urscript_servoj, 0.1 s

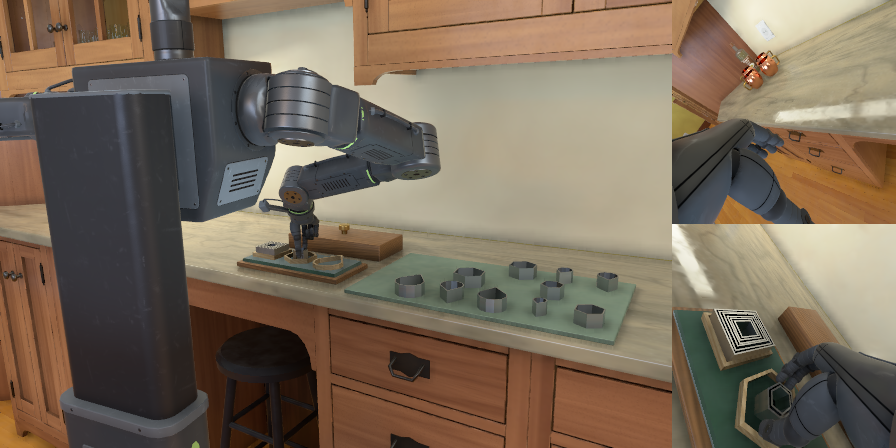R joints 74 22 -104 106 31 -65 81, 474 30 46, 1 0 -100, 93 36 1, 41, tips 13 12 104, 20 66 106, 6 66 105, -8 33 53, -18 33 48. L joints 90 130 -93 132 59 -64 55, 268 541 200, 0 0 -100, -71 -70 0, 81, tips 13 10 103, 18 -89 104, 3 -90 105, -11 -90 102, -24 -88 86. Torso joints 841. Base. Camera -660 -617 403, 88 42 -22, 43 -90 -3
servoj([1.2876, 0.3842, -1.8103, 1.8573, 0.5368, -1.1367, 1.4107]) # right
rq_move(124) # right
set_thumb([0.013, 0.012, 0.104]) # right
set_index([0.020, 0.066, 0.106]) # right
set_middle([0.006, 0.066, 0.105]) # right
set_ring([-0.008, 0.033, 0.053]) # right
set_little([-0.018, 0.033, 0.048]) # right
servoj([1.5772, 2.2644, -1.6250, 2.3085, 1.0221, -1.1167, 0.9561]) # left
rq_move(0) # left
set_thumb([0.013, 0.010, 0.103]) # left
set_index([0.018, -0.089, 0.104]) # left
set_middle([0.003, -0.090, 0.105]) # left
set_ring([-0.011, -0.090, 0.102]) # left
set_little([-0.024, -0.088, 0.086]) # left
set_torso([0.841])
set_base([0.000, 0.000, 0.0000])

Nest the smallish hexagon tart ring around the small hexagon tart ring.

servoj([1.2961, 0.3874, -1.8054, 1.8669, 0.5468, -1.1436, 1.4079]) # right
rq_move(123) # right
set_ring([-0.008, 0.033, 0.054]) # right
